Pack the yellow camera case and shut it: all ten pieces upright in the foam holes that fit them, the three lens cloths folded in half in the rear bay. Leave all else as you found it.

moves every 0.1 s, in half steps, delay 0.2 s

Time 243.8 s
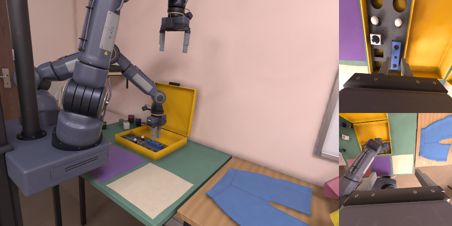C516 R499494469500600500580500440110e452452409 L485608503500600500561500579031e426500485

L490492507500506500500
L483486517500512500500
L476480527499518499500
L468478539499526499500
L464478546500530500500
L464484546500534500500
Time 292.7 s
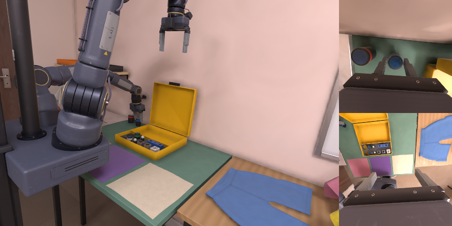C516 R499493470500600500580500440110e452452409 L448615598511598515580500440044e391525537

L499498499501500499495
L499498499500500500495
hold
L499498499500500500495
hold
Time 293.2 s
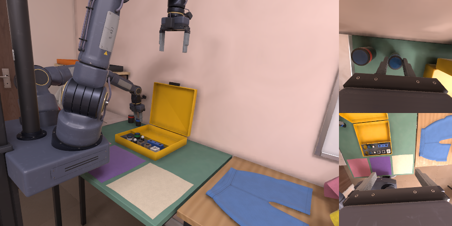C516 R499493470500600500580500440110e452452409 L448615598511598515580500440039e391525537

hold
L497490497
L496482493500500500504
L493464490
L489450486
L487430482
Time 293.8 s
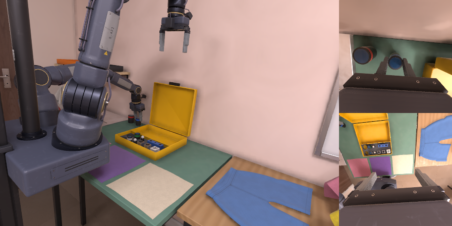C516 R499493470500600500580500440110e452452409 L447612597511598515580500440039e390521537

L484422473
L485428455
L484448434
L485470415
L486486408
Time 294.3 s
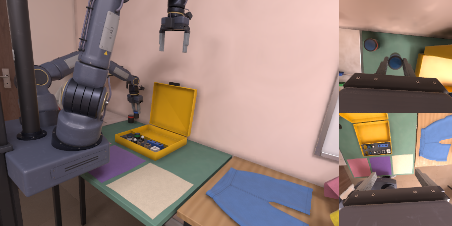C516 R499493470500600500580500440110e452452409 L444596588512598516580500440039e384501534

L488496404
L489498405
L489498403
L489498405
L488498407e504464467
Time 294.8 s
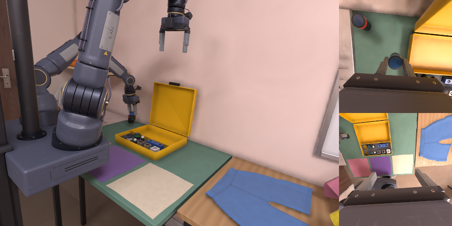C516 R499493470500600500580500440110e452452409 L441595564511598516580500440039e383486525

L488498407
L488498404
L489498405
L489498405
L488500407
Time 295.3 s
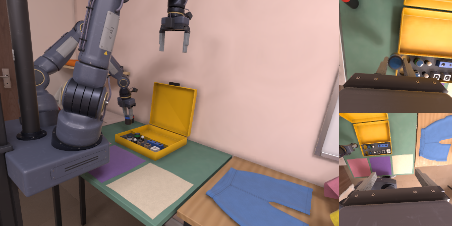C516 R499493470500600500580500440110e452452409 L439595540512598516580500440039e386476514

L488518415
L491536432
L495550459
L497550483
L496540496
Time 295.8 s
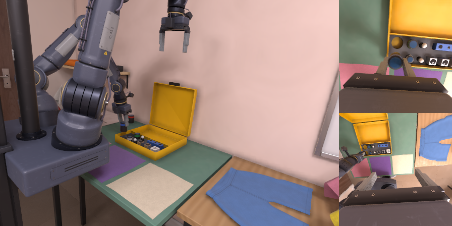C516 R499493470500600500580500440110e452452409 L437601522511598516580500440039e395474504

L497524500
hold
L499502499
hold
hold
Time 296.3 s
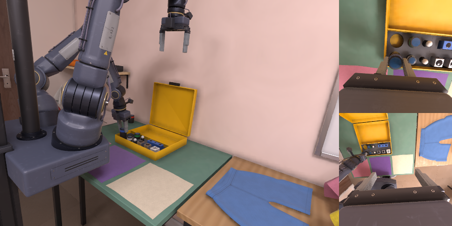C516 R499493470500600500580500440110e452452409 L437607521511598516580500440039e400478503

hold
L499502501
L499506501
L497510500
L499510499
L499512499
L499512499
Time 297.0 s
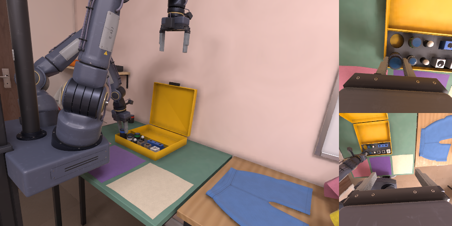C516 R499493470500600500580500440110e452452409 L437609521511598515580500440039e402479503

L499510499
L499506499
L499504499
hold
hold
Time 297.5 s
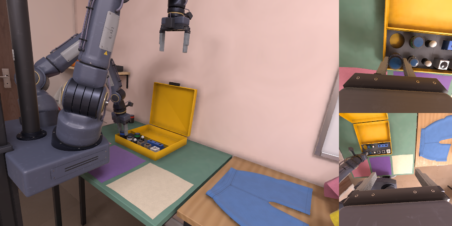C516 R499493470500600500580500440110e452452409 L437612521511598516580500440039e404481503

hold
L497500500500500500518
hold
hold
hold
hold
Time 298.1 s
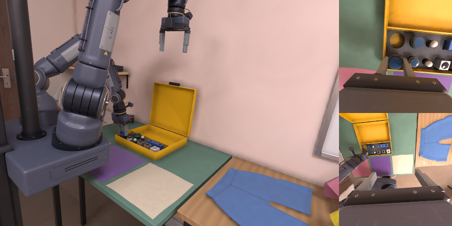C516 R499493470500600500580500440110e452452409 L437612521511598515580500440050e405481503

L499498499
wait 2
L499492499
L497482500
L497466506
L496456516
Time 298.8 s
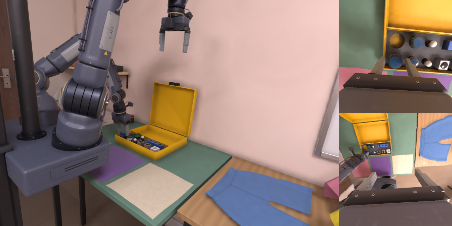C516 R499494470500600500580500440110e452452409 L437611521511598516580500440057e403480503

L493466544501498499500
L491482572503498497500
L490494591503498497500
L488498592503498497500
L487498593503498497500
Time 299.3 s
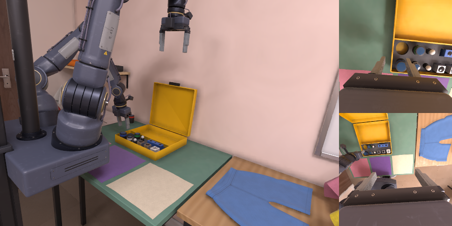C516 R499494470500600500580500440110e452452409 L436604535512598517581500441057e393478512

L490498593503498497500e455528557
L488498598503498497500
L487498596503498497500
L488498592503498497500
L490498591504496499500
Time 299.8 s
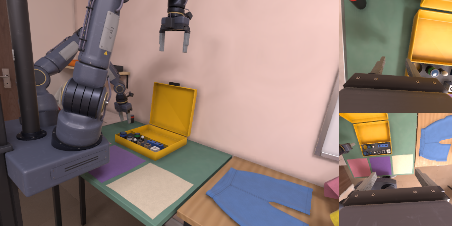C516 R499493470500600500580500440110e452452409 L433604559514597519582500442057e381485525

L488498595504496499500
L488498595503498497500
L488500595503498497500
L490498596506498497500
L491498592
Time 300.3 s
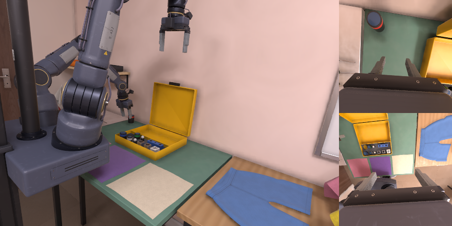C516 R499493470500600500580500440110e452452409 L429604584515596522583500444057e375495534

L491500589503498497500
L498514585503498497500
L509530576
L516540555
L517538537
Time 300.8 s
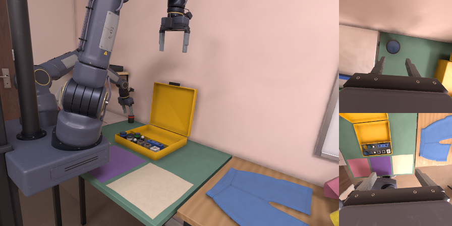C516 R499493470500600500580500440110e452452409 L429607607516596524584499445057e374512541

L513530521
L509518511501498499500
L504508504
hold
hold
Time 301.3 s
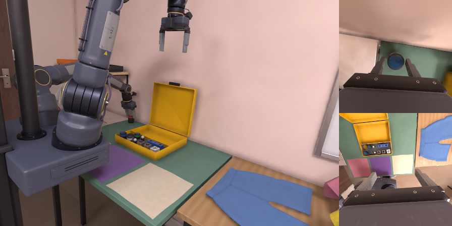C516 R499493470500600500580500440110e452452409 L431614613517596524584499446057e378524543

hold
L499496499501500501494
hold
hold
hold
L500498497500500500494
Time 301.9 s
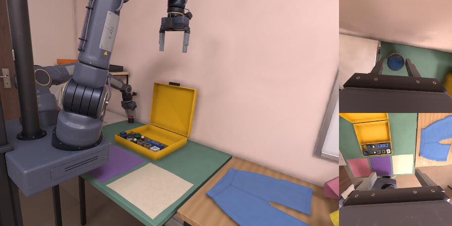C516 R499493470500600500580500440110e452452409 L432614613516596525584500446057e379524542

hold
L499498499500500500494
hold
L499498499500500500494
hold
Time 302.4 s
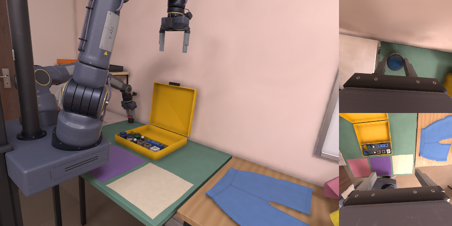C516 R499493470500600500580500440110e452452409 L432614613516596525584500446045e379524542

hold
L499492493
L500484486
L500468475
L498456462
L499442446
L499436432
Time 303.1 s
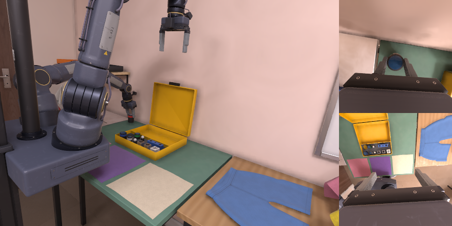C516 R499493470500600500580500440110e452452409 L432611610516596525584500446045e377516541

L505442418499504499500e483416475
L509456408499506499500e488426472
L514468402500506500500e498434467
L514472399500506500500
L514478402500506500500
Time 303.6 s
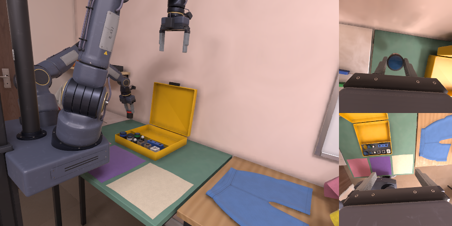C516 R499493470500600500580500440110e452452409 L433598591517595524583499444045e374494534

L514480399500506500500
L517484399
L520488399499502501500
L522494401
L523498402
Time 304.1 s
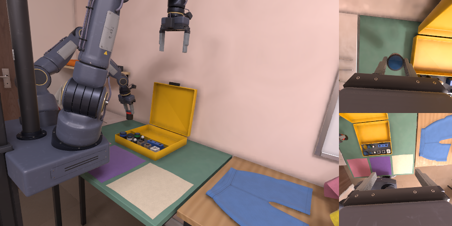C516 R499493470500600500580500440110e452452409 L438593565518595524580500440045e379481523

L522498404
L523500402
L519516412
L516536426
L508552455
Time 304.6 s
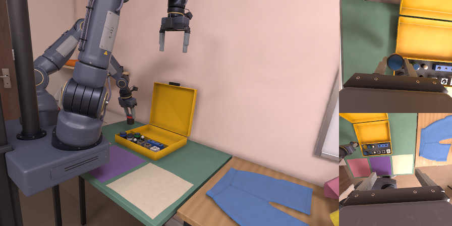C516 R499493470500600500580500440110e452452409 L444593541518596524580500440045e390475509

L501554482
L497544497
L497526500
L499510499
hold
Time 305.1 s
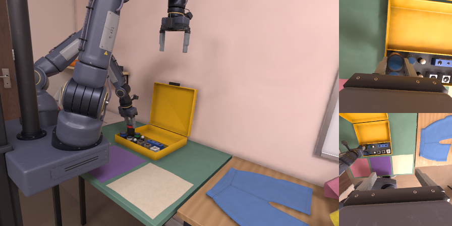C516 R499494470500600500580500440110e452452409 L446605533518596523580500440045e402480505

hold
hold
L499498501
L499500501
L497504500
L499508499
